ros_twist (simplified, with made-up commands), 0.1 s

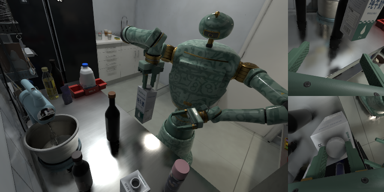R 462 -196 345, 2 -1 -100, -86 51 -2, 35. L 428 -20 174, 50 -83 -26, -86 -52 1, 96. Base. Camera 986 9 655, -77 -32 -56, -45 89 11

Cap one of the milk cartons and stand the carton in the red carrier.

right_twist: {linear: {x: -0.007, y: 0.004, z: 0.005}, angular: {x: 0.00, y: 0.00, z: 0.00}}
right_gripper: {position: 0.025}
left_twist: {linear: {x: 0.000, y: 0.000, z: 0.000}, angular: {x: 0.00, y: 0.00, z: 0.00}}
left_gripper: {position: 0.096}
cmd_vel: {linear: {x: 0.000, y: 0.000}, angular: {z: 0.00}}
